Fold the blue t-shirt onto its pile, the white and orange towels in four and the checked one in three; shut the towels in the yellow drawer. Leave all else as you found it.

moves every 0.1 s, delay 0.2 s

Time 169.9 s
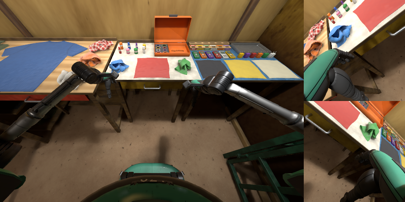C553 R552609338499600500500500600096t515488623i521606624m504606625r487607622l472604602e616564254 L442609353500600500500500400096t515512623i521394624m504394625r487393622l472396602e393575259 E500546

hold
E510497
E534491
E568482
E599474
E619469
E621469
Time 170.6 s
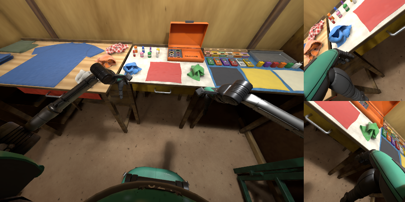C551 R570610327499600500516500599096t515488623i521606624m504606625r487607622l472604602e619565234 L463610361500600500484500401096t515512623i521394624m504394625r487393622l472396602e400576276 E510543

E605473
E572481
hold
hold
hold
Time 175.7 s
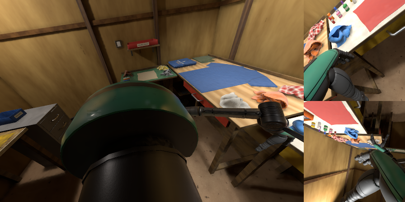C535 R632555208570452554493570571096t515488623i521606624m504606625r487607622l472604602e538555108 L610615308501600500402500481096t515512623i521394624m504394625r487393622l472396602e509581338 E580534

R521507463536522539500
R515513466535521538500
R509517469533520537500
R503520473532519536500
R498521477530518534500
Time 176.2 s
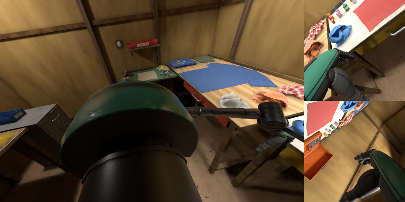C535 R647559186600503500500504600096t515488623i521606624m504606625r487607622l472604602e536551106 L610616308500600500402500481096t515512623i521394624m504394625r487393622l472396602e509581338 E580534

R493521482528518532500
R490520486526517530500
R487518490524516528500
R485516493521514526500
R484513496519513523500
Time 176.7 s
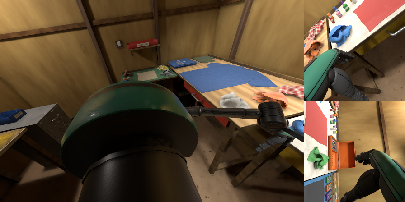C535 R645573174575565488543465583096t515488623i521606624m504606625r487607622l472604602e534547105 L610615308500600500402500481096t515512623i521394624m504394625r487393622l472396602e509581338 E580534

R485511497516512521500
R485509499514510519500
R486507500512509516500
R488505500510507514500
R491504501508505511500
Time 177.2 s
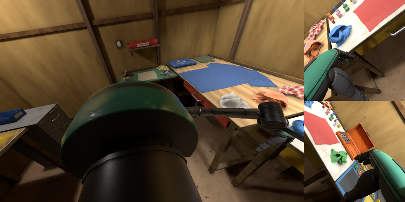C535 R635581172539592502575467557096t515488623i521606624m504606625r487607622l472604602e532545104 L610615308500600500402500481096t515512623i521394624m504394625r487393622l472396602e509581338 E580534

R493502501505504508500
R495501500503503505500
hold
hold
L499499500
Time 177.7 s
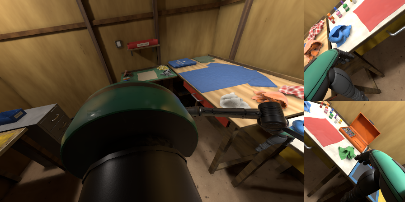C535 R630583173522597511586475545096t515488623i521606624m504606625r487607622l472604602e531544104 L610616308500600500402500481096t515512623i521394624m504394625r487393622l472396602e509581338 E580534

L499496502500501499500
L498491504500502498500
L495485508500504497500
L493479511500506496500
L492474514500507494500
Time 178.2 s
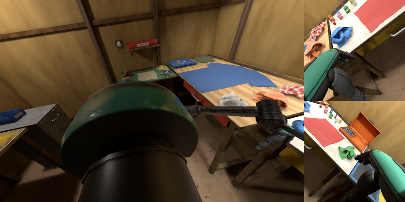C535 R630583173522597512586475545096t515488623i521606624m504606625r487607622l472604602e531544104 L610613309502600500401502483096t515512623i521394624m504394625r487393622l472396602e508580339 E580534

L492472515500507494500
L492471516500508494500
L491472515500508494500
L491471516500508494500
L491472515500508494500
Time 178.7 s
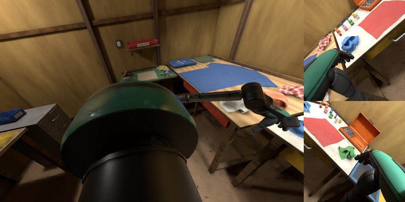C535 R630583173522597512586475545096t515488623i521606624m504606625r487607622l472604602e531544104 L606599317513599499401513497096t515512623i521394624m504394625r487393622l472396602e499572347 E580534

L492474515500507494500
L493477513500506495500
L495483509500504497500
L497489506500503498500
L499495503
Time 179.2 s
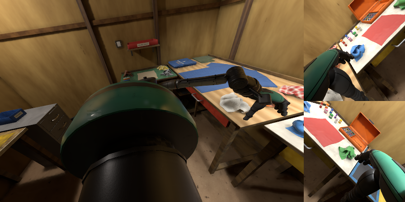C535 R630583173522597512586475545096t515488623i521606624m504606625r487607622l472604602e531544104 L602585324523597498403524510096t515512623i521394624m504394625r487393622l472396602e488558353 E580534

hold
L500500500
hold
E499500
E486502
E461506
E429510
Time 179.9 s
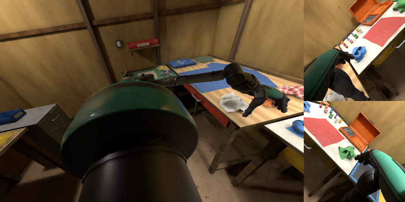C535 R630583173522597511586475545096t515488623i521606624m504606625r487607622l472604602e531544104 L602583325524597497404525511096t515512623i521394624m504394625r487393622l472396602e486554354 E579534

E398515
E372518
E353521
E344522
E345522
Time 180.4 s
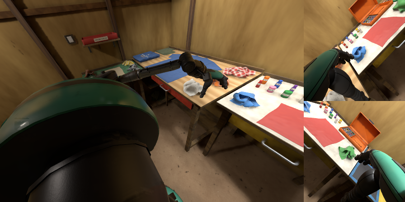C541 R641581226516597519563475574096t515488623i521606624m504606625r487607622l472604602e576542125 L558581357524597507407525474096t515512623i521394624m504394625r487393622l472396602e440552339 E557538

E357521
E377518
E406514
E440509
hold
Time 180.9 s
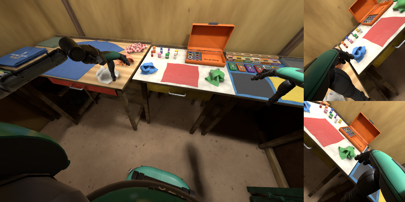C552 R601577329498597525491475596096t515488623i521606624m504606625r487607622l472604602e627538211 L449577361512597521453525415096t515512623i521394624m504394625r487393622l472396602e379549265 E512544

hold
hold
hold
hold
hold
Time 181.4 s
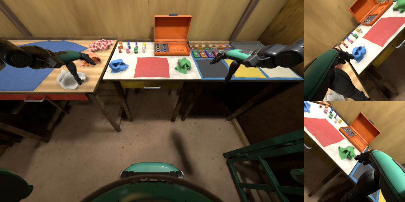C554 R578577347493597524472475593096t515488623i521606624m504606625r487607622l472604602e628537238 L423576348507597523471525407096t515512623i521394624m504394625r487393622l472396602e374548239 E500546

hold
B501502500
B502506500
B504512500
B505518500
B507524500
B509529501
B511535501
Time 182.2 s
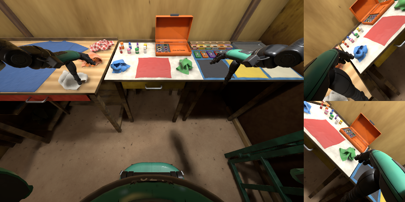C554 R578577348492597524472475593096t515488623i521606624m504606625r487607622l472604602e627537238 L423576348507597523471524407096t515512623i521394624m504394625r487393622l472396602e373548239 E500546

B512540500
B514544500
B515548501
B516553501
B517557501
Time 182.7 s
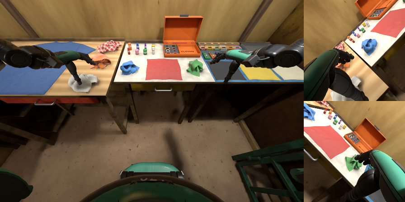C554 R578577348493597524472475593096t515488623i521606624m504606625r487607622l472604602e627537238 L423576348507597523471525407096t515512623i521394624m504394625r487393622l472396602e374548239 E500546

B519560501
B520563501
B520565500
B521567500
B522569501
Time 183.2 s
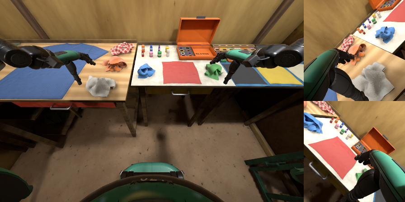C554 R578577348493597524472475593096t515488623i521606624m504606625r487607622l472604602e628537238 L423576348507597523471525407096t515512623i521394624m504394625r487393622l472396602e374548239 E500546

B522571501
B522571501
B522571501
B522571501
B521571501
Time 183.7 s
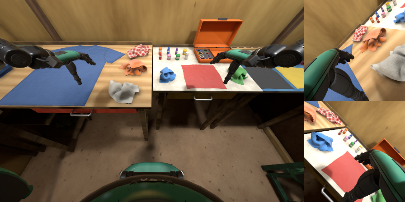C554 R578577347493597524472475593096t515488623i521606624m504606625r487607622l472604602e628537238 L423577348507597523471524407096t515512623i521394624m504394625r487393622l472396602e374548239 E500546

B521569501
B521567501
B520565501
B519563501
B519559500
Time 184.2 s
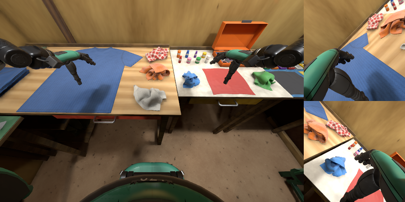C554 R578576348493597524472475593096t515488623i521606624m504606625r487607622l472604602e628537238 L423577348507597523471525407096t515512623i521394624m504394625r487393622l472396602e374548239 E500546

B518556500
B516552501
B514548501
B513543501
B512539500
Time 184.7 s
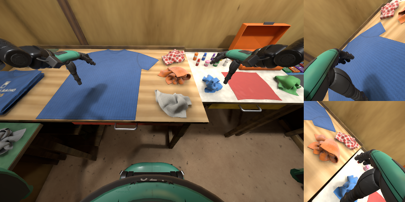C554 R578577347493597524472475593096t515488623i521606624m504606625r487607622l472604602e628537238 L423577348507597523471524407096t515512623i521394624m504394625r487393622l472396602e374548239 E500546

B511534500
B509528500
B507522501
B505517500
B503511500
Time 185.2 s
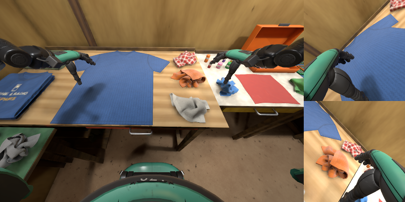C554 R578577347493597524472475593096t515488623i521606624m504606625r487607622l472604602e628537238 L423577348508597523471525407096t515512623i521394624m504394625r487393622l472396602e375548239 E500546

B502505500
hold
B500501500
B500502500
B501503500
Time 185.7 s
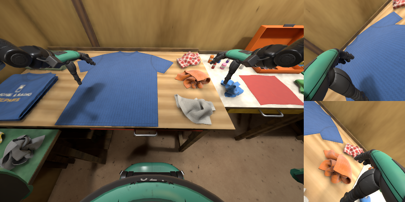C554 R578576348493597524472475593096t515488623i521606624m504606625r487607622l472604602e628537238 L423577348507597523471525407096t515512623i521394624m504394625r487393622l472396602e374548239 E500546

B502504500
B502505500
B501506500
B501506500
B502507500
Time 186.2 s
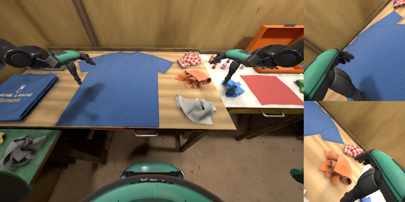C554 R578577347493597524472475593096t515488623i521606624m504606625r487607622l472604602e628537238 L423577348507597523471525407096t515512623i521394624m504394625r487393622l472396602e374548239 E500546

B503507500
B503508500
B503509500
B503509500
B503509500
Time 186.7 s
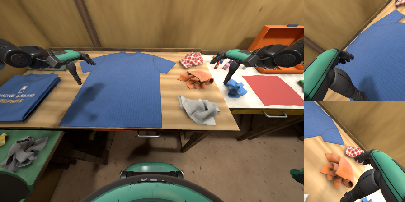C554 R578577347493597524472475593096t515488623i521606624m504606625r487607622l472604602e628537238 L423576348507597523471525407096t515512623i521394624m504394625r487393622l472396602e374548239 E500546

B503510500
B503511500
B503510501
B503510501
B503510500
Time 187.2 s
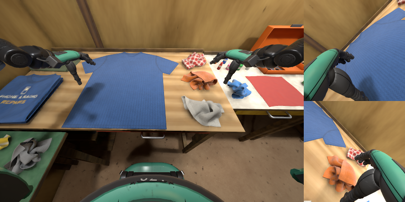C554 R578577347493597524472475593096t515488623i521606624m504606625r487607622l472604602e628537238 L423576348507597523471525407096t515512623i521394624m504394625r487393622l472396602e374548239 E500546

B503511500
B503510500
B503510500
B503510500
B503510500
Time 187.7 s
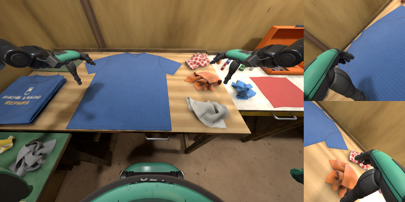C554 R578577347493597524472475593096t515488623i521606624m504606625r487607622l472604602e628537238 L423576348507597523471525407096t515512623i521394624m504394625r487393622l472396602e374548239 E500546

B503509500
B503508500
B502507500
B502507500
B502507500
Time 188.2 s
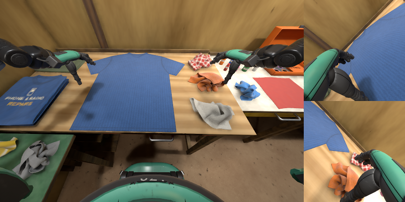C554 R578577347493597524472475593096t515488623i521606624m504606625r487607622l472604602e628537238 L423577348507597523471525407096t515512623i521394624m504394625r487393622l472396602e374548239 E500546

B502506500
B501505500
B501504500
B501503500
hold
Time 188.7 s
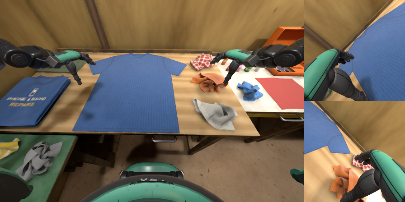C554 R578577347493597524472475593096t515488623i521606624m504606625r487607622l472604602e628537238 L423577348507597523471525407096t515512623i521394624m504394625r487393622l472396602e374548239 E500546

B501501500
hold
hold
hold
hold
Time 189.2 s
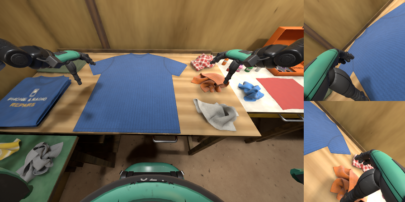C554 R578577347493597524472475593096t515488623i521606624m504606625r487607622l472604602e628537238 L423576348507597523471525407096t515512623i521394624m504394625r487393622l472396602e374548239 E500546

hold
hold
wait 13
R500500502500501500500t500503501i500497501m500497500r500497500l500498501 L505500497500501500500t500497501i500503501m500503500r500503500l500502501
R500500504499502500500t500508501i500492501m500491500r500491500l500494503 L512501494500503500500t500492501i500508501m500509500r500509500l500506503
R500500507499503500500t500512501i500489501m500488500r500488500l500492504 L521502489499505501500t500488501i500511501m500512500r500512500l500508504
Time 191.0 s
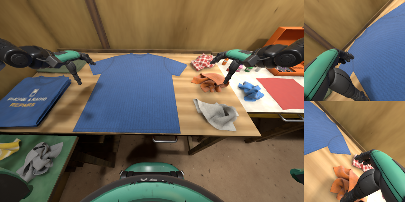C554 R578577347493597524472475593096t515488623i521606624m504606625r487607622l472604602e628537238 L423576348507597523471525407096t515512623i521394624m504394625r487393622l472396602e374548239 E500546

R500500510499505500500t500511500i500488500m500488500r500488500 L529503485498507502500t500489500i500512500m500512500r500512500
R500500512498506500500t500511500i500489500m500488500r500488500l500496502 L535503481498508502500t500489500i500511500m500512500r500512500l501504502
R499500513498507500500t500512500i500489500m500488500r500488500l501493503 L539503479499509501500t500488500i500511500m500512500r500512500l501507503
R500500514498507500500t500514500i500488500m500488500r500488500l501488503 L541503479499510501500t500486500i500512500m500512500r500512500l501512503
R500500514498507500500t500512500i500489500m500488500r500488500l501484502 L541503479498510501500t500488500i500511500m500512500r500512500l500509502
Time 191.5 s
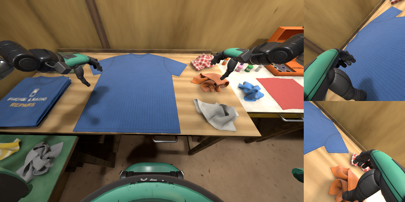C554 R578577352494597522478478595074t515502624i521591625m504591625r488591622l472596606e626542243 L435578341507598521462522410074t515498624i521409625m504409625r488408622l472404606e375550241 E500546

R500500514498507500500t500511500i500489500m500489500r500489500l500487501 L541503479498509502500t500489500i500511500m500511500r500511500l500510500
R499501514497506500500t500502500i500498500m500499500r500495500l500493500 L541503479498509502500t500498500i500502500m500501500r500506500l500509500
R499501514498506500500t501514498i500493499m500497499r500496500l500495500 L541503479498510501500t501486498i500507499m500503499r500504500l500509500
R500501514498507500500t500501500i500498500m500497500l500497500 L540504479498510501500t500499500i500502500m500502500l500502500
R500500514498507500500t500501500m500498500 L540504478498510502500t500499500m500502500l500503500
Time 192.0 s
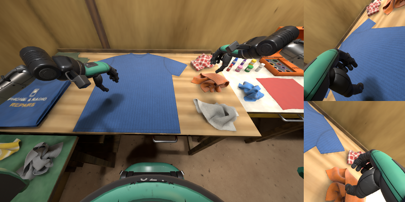C554 R578577359496598518490482598041t515518624i521575626m504575625r488574622l473578610e622549253 L457580330507598517446518418041t515482624i521425626m504425625r488426622l473419609e379560247 E500546

R499500514498507500500t500511498i500492499m500495500 L541503478499510502500t500489498i500508499m500505500
R499500514498507500500t500499500i500499500m500499500 L541503479499509501500t500501500i500501500m500501500l500502500
R500501514498507500500i500501500 L541504479498509501500i500499500
R500500514498507500500 L540504479498510501500
R500500513498506500500 L540503478498510502500
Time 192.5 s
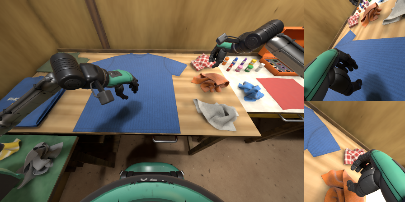C554 R578578367498599514503486599026t515528623i521568625m504571625r488573622l473575610e617552262 L479582318507599513431514428026t515472623i521432625m504429625r488427622l473425609e389570258 E500546

R500500513498506500500 L541503478498510502500
R500501514498507500500 L541503479498509501500
R500501514498507500500 L541504479498509501500
R499500514498507500500 L540504479498510501500
R499500514498507500500 L540503478499510501500
